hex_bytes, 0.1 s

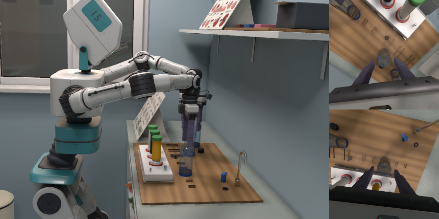R 118 456 1467, 0 100 0, 17 0 -98, 72. L 151 463 1719, 0 100 0, -82 0 57, 72. Base. Camera 619, 1 22 98, 100 -5 0

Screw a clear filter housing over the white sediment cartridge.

8008008008008008007007FD80088680080080070F800800800
